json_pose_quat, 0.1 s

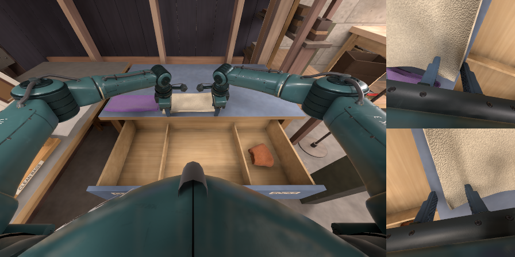R 605 -113 801, 20 -1 -98, 98 7 20, 53. L 594 123 801, 20 3 -98, -98 -5 -20, 40. Base. Head 0 50. Camera 107 0 1241, 64 0 -77, 0 -100 0
{"right": {"position": [0.605, -0.113, 0.801], "rotation": [0.076, 0.679, 0.727, 0.067], "gripper": 0.053}, "left": {"position": [0.594, 0.123, 0.801], "rotation": [0.077, -0.723, 0.684, -0.063], "gripper": 0.040}, "base": [0.000, 0.000, 0.000], "head": [0.000, 0.873]}

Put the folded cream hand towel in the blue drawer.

{"right": {"position": [0.609, -0.113, 0.791], "rotation": [0.075, 0.679, 0.727, 0.066], "gripper": 0.013}, "left": {"position": [0.598, 0.123, 0.791], "rotation": [0.078, -0.722, 0.685, -0.063], "gripper": 0.004}}
